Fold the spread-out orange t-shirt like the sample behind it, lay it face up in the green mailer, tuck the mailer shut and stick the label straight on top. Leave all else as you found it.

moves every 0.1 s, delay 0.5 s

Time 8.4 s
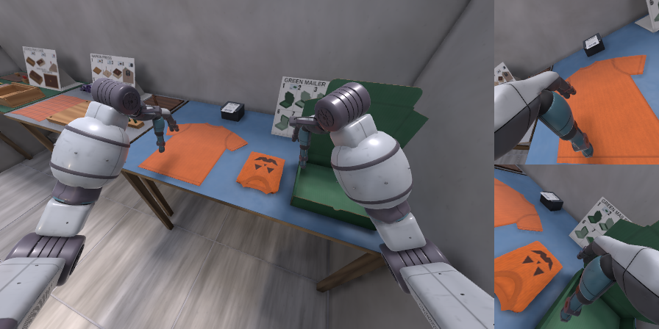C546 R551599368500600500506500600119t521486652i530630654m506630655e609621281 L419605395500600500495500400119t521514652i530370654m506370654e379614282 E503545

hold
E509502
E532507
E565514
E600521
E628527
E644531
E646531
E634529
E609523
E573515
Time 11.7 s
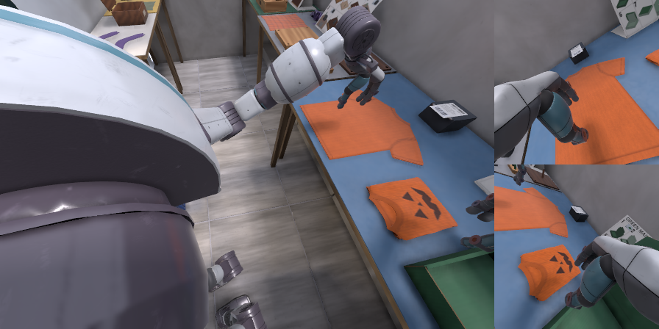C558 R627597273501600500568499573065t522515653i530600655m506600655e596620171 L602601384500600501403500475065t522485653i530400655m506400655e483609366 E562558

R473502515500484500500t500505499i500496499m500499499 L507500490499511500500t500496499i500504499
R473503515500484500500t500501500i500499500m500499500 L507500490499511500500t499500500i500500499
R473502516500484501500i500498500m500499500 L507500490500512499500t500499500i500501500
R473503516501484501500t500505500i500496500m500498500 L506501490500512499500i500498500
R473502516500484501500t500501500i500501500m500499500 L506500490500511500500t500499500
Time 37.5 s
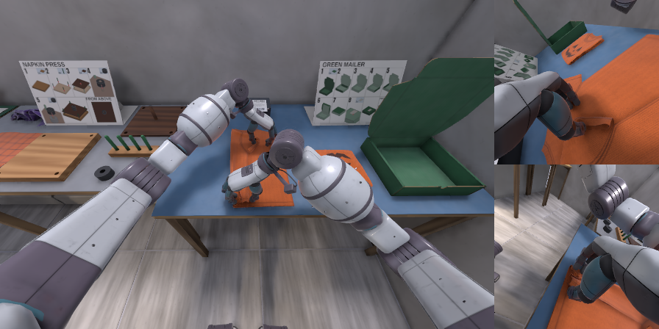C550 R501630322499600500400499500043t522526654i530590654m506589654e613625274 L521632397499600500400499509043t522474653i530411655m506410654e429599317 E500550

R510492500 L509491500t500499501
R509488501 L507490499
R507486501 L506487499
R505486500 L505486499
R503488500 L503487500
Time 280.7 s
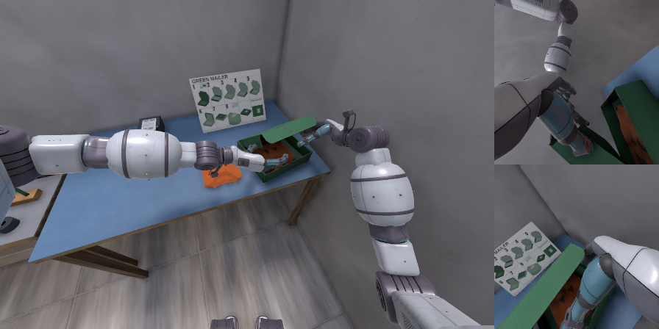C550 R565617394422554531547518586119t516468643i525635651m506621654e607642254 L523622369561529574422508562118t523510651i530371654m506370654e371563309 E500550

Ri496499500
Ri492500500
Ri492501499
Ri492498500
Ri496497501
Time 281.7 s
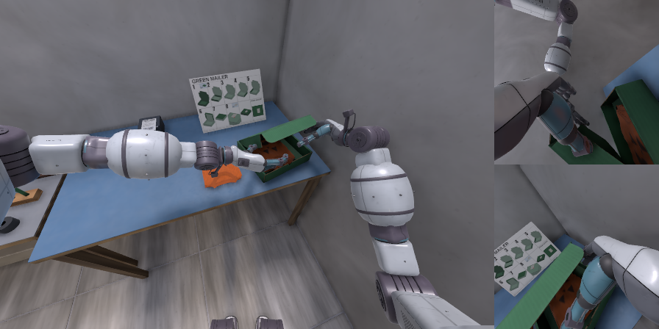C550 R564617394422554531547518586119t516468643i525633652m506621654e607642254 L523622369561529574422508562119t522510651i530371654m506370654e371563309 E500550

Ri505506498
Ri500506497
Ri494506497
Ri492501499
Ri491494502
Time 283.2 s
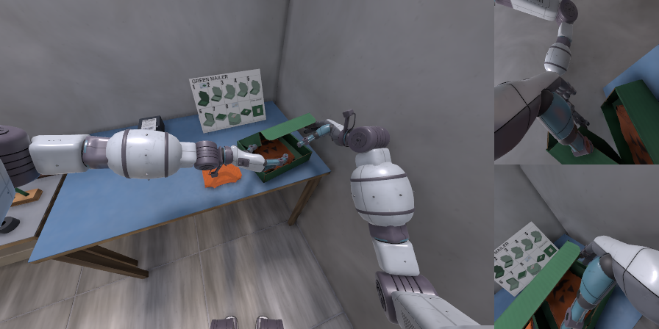C550 R565617394422554531547519586119t516468643i531634652m506621654e607642254 L523622369561529574422508562119t522510651i530371654m506370654e371563309 E500550

Ri492502499
Ri492505498
Ri494508496
Ri500506497
Ri505503499
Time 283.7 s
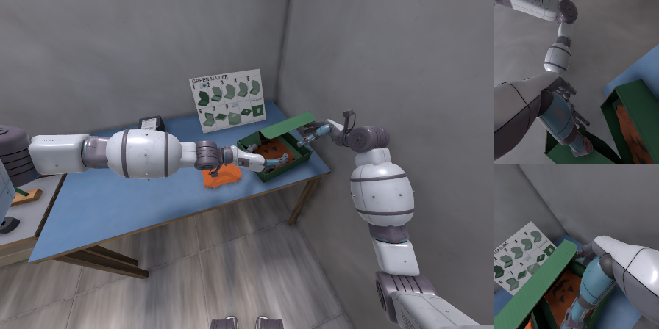C550 R564617394422554531547519586119t516468643i532630653m506621654e607642254 L523622369561529574422508562119t522510651i530371654m506370654e371563309 E500550

Ri506497502 Lt500501501
Ri504494503 Lt499504501
Ri501496502
Lt500503500
Lt500501500
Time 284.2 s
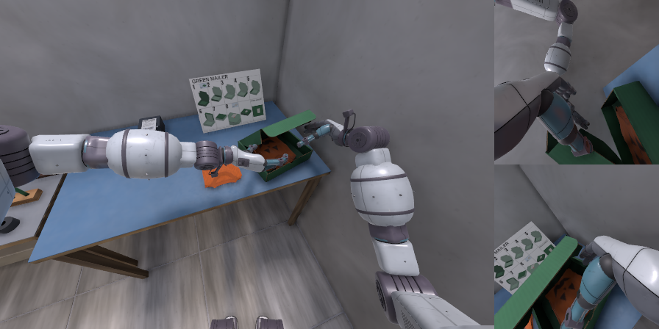C550 R564617394422554531547519586119t516468643i527638650m506621654e607642254 L523622369561529574422508562118t522509651i530371654m506370654e372563309 E500550

hold
hold
hold
hold
hold
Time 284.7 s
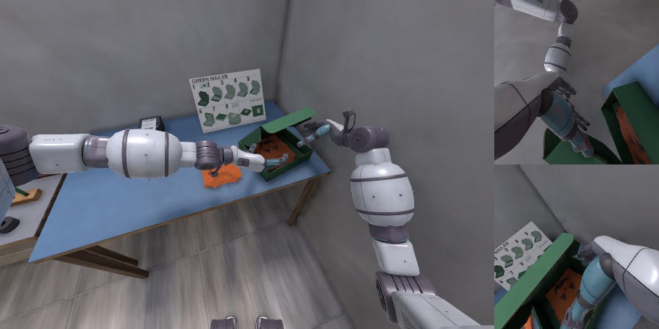C550 R564617394422554531547519586119t516468643i530633652m506621654e607642254 L523622369561529574422508562119t522514652i530371654m506370654e372563309 E500550

Ri501508497m500509500
Ri502506497
Ri502506497
Ri501506497
Ri501506497
Ri500506497
Ri500506497
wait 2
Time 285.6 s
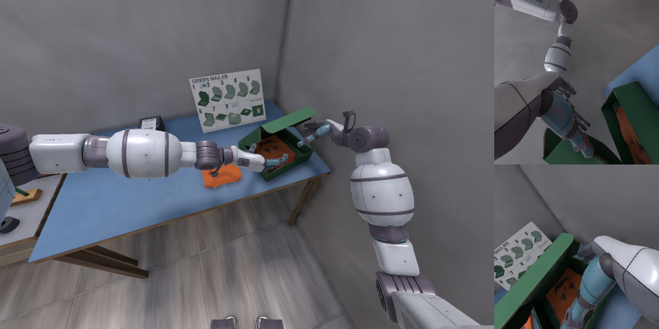C550 R564617394422554531547518586119t516468643i532636651m506630654e607642254 L523622369561529574422508562119t522514652i530371654m506370654e372563309 E500550

R501500499i501506497
R501499498i501506497
R503498497500501499500i501506497 L499499499499499500500
R504497496500502497500i500506497 L499497499
R505495496499502496500i500505497 L499496499498499500500
R505494496499502495500 L499496499498499500500
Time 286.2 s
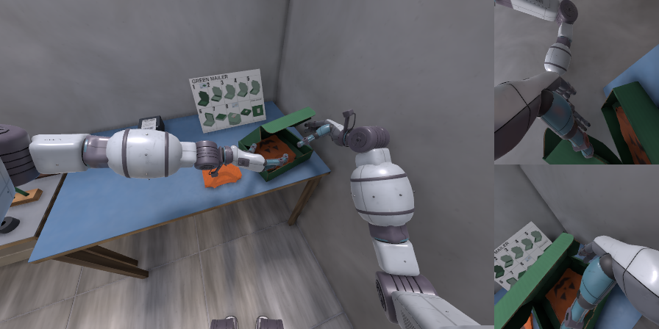C550 R564617393422554531547519586119t516468643i532642649m506630654e607642254 L523622369561529574422508562119t522514652i530371654m506370654e372563309 E500550

R506493498499503495500 L499496499498498500500
R506492498499503494500 L499495499498498500500
R505489500499503494500 L499494499497498500500
R504488502499503494500 L499493499
R504489503499503495500 L500494499497499500500
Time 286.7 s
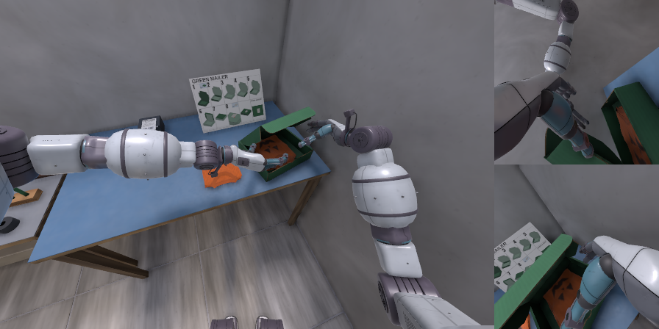C550 R566616392425557532550517585119t516468643i532649645m506630654e609641254 L523621369560530574421509561119t522514652i530371654m506370654e371563309 E500550

R504488505499502495500 L500494500497498500500
R503486509498502496500 L500494500498498500500
R501484513498501497500 L500494501499498500500
R500484515498501497500 L500493502500498500500
R499485516498501497500 L500492502500498500500
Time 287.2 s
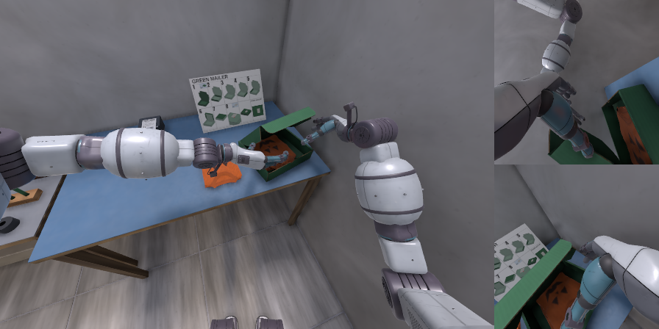C550 R569611392433565536556513582119t516468643i532650644m506630654e612639258 L522618368558534574419512558119t522514652i530371654m506370654e369563307 E500550

R497487517498499498500 L500493502
R495488518497497500500 L500492503499498500500
R493490518497495500500 L501492504
R492492519497495501500 L501492505499498501500
R492495517497495501500 L501491506
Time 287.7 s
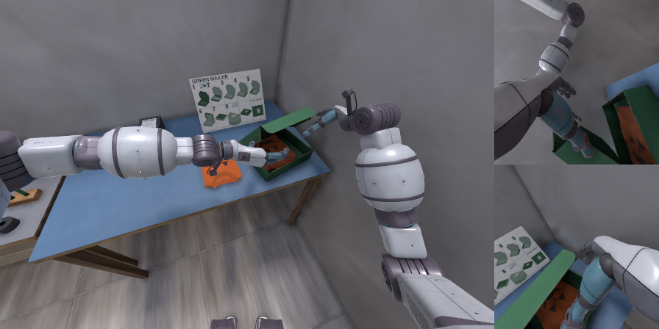C550 R570604397437570535559512580119t516468643i532650644m506630654e612633268 L522615369556535575417513555119t522514652i530371654m506370654e368566305 E500550

R494498514497495502500 L501492505500498501500
R495501510497495502500 L501491505500498500500
R496501508497496503500 L501493504
R497502506498497503500 L501493505500499500500
R498502505498498502500 L501495504
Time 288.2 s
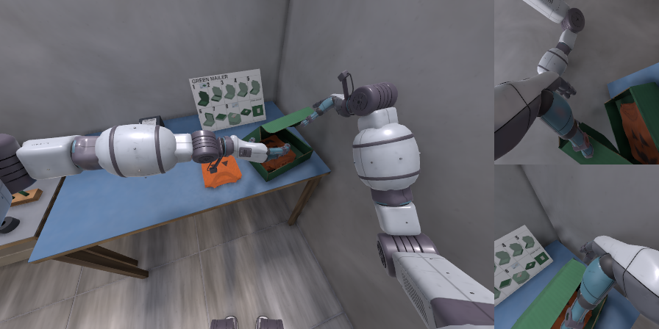C550 R567599407435571527553517583119t516468643i532650644m506630654e611627281 L523611371553537576416512552119t522514652i530371654m506370654e369566306 E500550

R499503503499498501500 L500497503499499500500
R499501501 L500497501
hold
hold
R500500500
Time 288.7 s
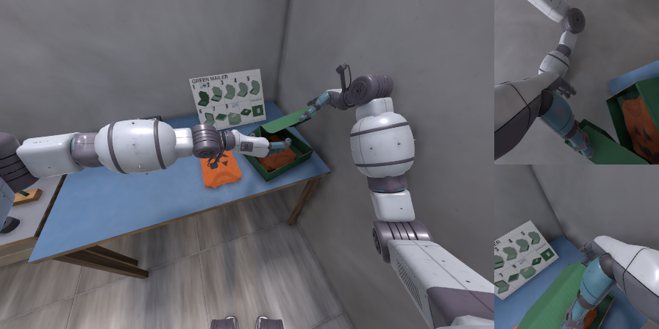C550 R565600410431570519546522586119t516468643i532650644m506630654e609625285 L523607373551537578414512550119t522514652i530371654m506370654e369566306 E500550

hold
hold
L500500501
R499500499 L501500501
R498500499 L502500502
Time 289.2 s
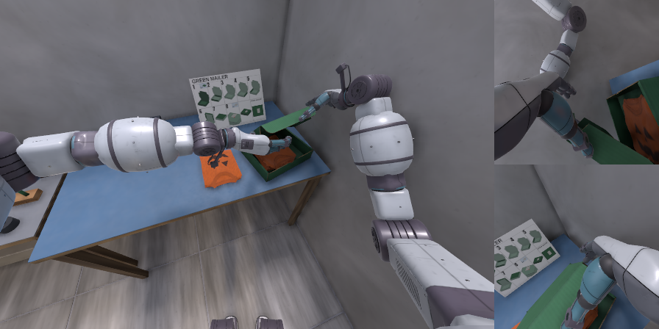C550 R564600411430569518545523586119t516468643i532650644m506630654e609625285 L523607373551538578414513550119t522514652i530371654m506370654e369566306 E500550

R497500498 L503500502
R497500498 L503500502
R497500498 L503500502
R497500499 L503500501
R498500499 L503500501
R498500499 L503500501
R498500499
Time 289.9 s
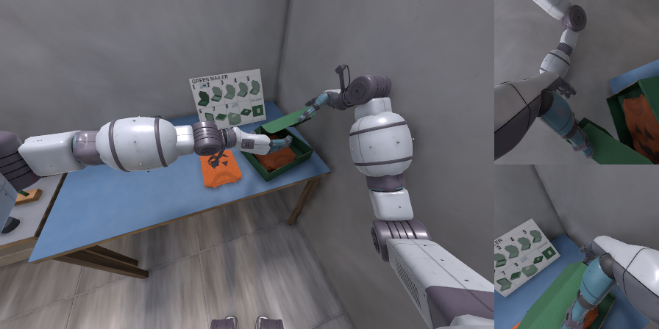C550 R563600410430569518545523586119t516468643i532650644m506630654e609625285 L524607374551538578414513550119t522514652i530371654m506370654e370566307 E500550

R498500499m499499500 L502500501
R498500499 L502500501
R498500499m499497501 L502500501
R498500499m500495501 L502500502t499498501
R498501499m501493502 Lt499497501
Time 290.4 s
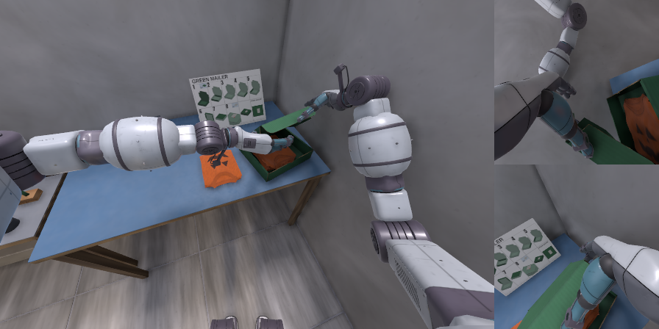C550 R562600409430569518545523586119t516468643i532650644m506631654e608625285 L525606375550538578414513550119t522515652i530371654m506370654e371567308 E500550

R498501499m501491502 L502501501
Rm502489502 L502501501t499495501
R497500499m502489501
R497500499m502489501 L502500501t499494502
Rm501489501
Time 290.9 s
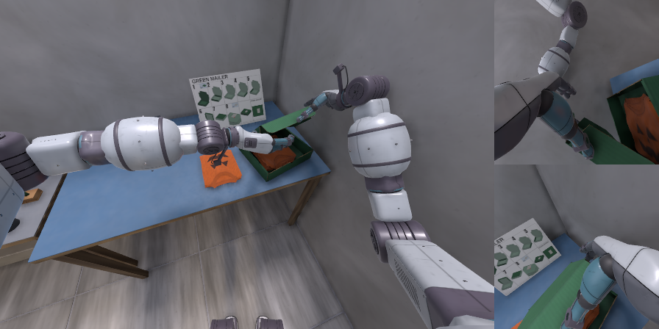C550 R562600409431570518545523586119t516468643i532650644m505632654e608625285 L526606375550538578414513549119t522517651i530371654m506370654e372567308 E500550

Rm500491501 Lt498493502
Rm500492501 Lt499492503
Rm499494501
Rm499495501 Lt499492503
Rm500497501
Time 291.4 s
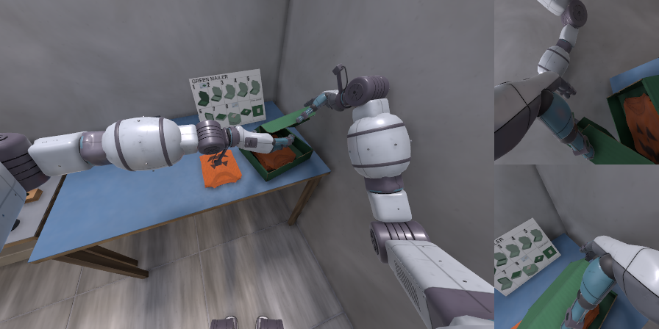C550 R562600409431570518546523586119t516468643i532650644m507629655e608626285 L526606375550538578414513549119t522517651i530371654m506370654e372568308 E500550

R498500499m501498501 L503500501t498492502
Rm502498500
Rm503497500 Lt498492502
Rm503494500
Rm502491501
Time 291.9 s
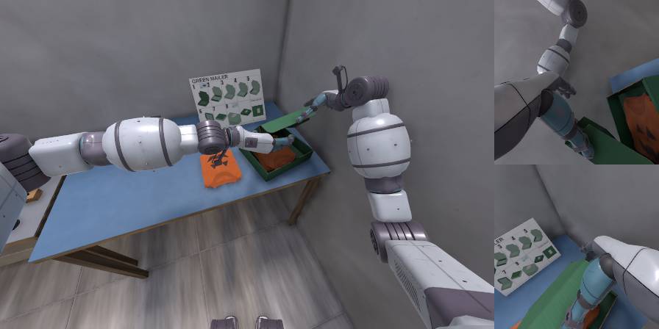C550 R562600409431570518546523586119t516468643i532650644m505629655e608626285 L526607375549538578414513549119t522515651i530371654m506370654e372569308 E500550

Rm501488502 Lt497494502
R498500499m499488502 Lt498495502
R497500499m498488502 Lt498495501
R496500498m497489502 L503500501
Rm498489503 Lt499495500
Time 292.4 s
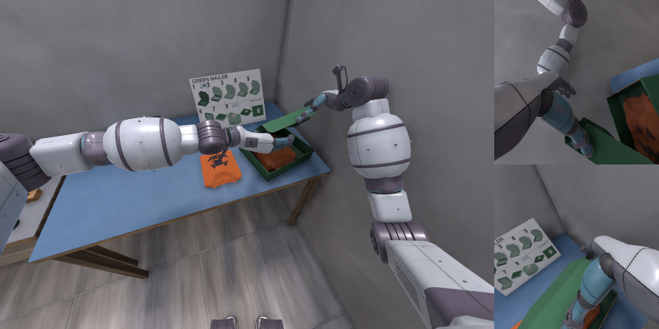C550 R562600409431570518546523586119t516468643i532650644m507633653e608626285 L526607376550538578414513549119t521512652i530371654m506370654e372569308 E500550

R496501498m500490503
R496501498m502489503 L503500501
R495502496499500501500m505489502 Lt498495502
R495503495m506488501
R496504495500501501500m507489501 L502501500500503500500t498495502
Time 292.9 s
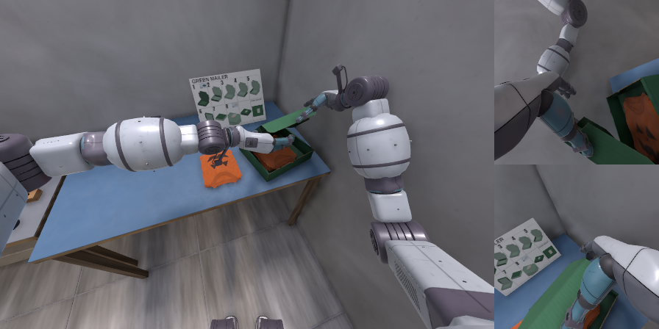C550 R561600408431570519546523586119t516468643i532650644m504631654e608626285 L526607376549538578413513548119t521514651i530371654m506370654e372569308 E500550

R497503494501501501500m504490500 L501502500499503499500
R497503493501501501500m501491500 L501502500499503499500
R497504493501501501500m497490501 L501504499499503499500t499491503
R497504494501501501500m494488501 L501503500499504499500t500491503
R497504494500501501500m493487502 L500503500t500490503
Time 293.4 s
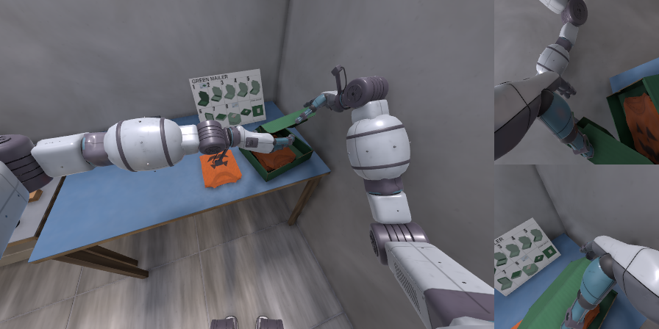C550 R561601407431570519547523585119t516468643i532650644m508631655e608627283 L526607376549538578413513548119t522517651i530371654m506370654e372569308 E500550

R497505493500501500500m494487502 L500503501499503500500
R497505493500501500500m498488502 L500503500499503500500
R497505493501501501500m504489502 L501502500499503499500t498491502
R497504493501502501500m508490503 L501501499499503499500t497491502
R496506493 L500502499499503500500t497491502
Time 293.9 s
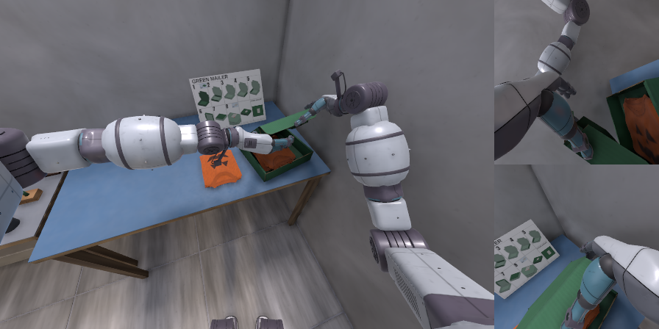C550 R561602405432569524550521584119t516468643i532650644m503631654e608630279 L525608375552539576415514551119t522515651i530371654m506370654e372563309 E500550

R496504493500501501500m507489502 L500502500499503500500e507468511
R496505493500501501500m506487502 L500503500498503499500e508469511
R496505493501502501500m505487501 L500503500499503499500
R496504494m501487501 L500503500499504499500
R495504494501501500500m497487501 L500503500
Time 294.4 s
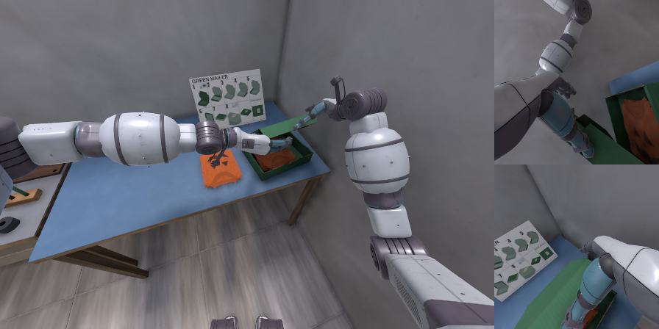C550 R561604402433569528554518582119t516468643i532650644m506632655e607633275 L524609375553540574416515552119t522514652i530371654m506370654e372557311 E500550

R496504494500501500500m493487501e501503492 L501502501498503499500t501491503
R496506494500501501500m493486501e501503492 L501504500498503499500
R496503495501500501500m494487501
R496504495500500501500m499488502 L502502500
R496503497500500500500m504490502 L502501500500503500500t499492502
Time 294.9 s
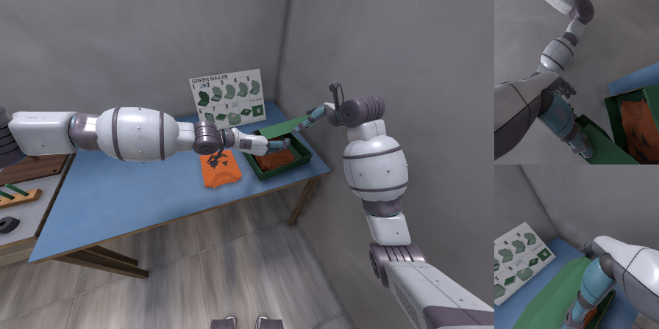C550 R561605399434568532557517580119t516468643i532650644m509631654e607635272 L523610374555541573417517554119t520514652i530371654m506370654e373548313 E500550

R497502498m507492503 Lt498491502
Rm507492503
Rm507492502
Rm507491501
hold
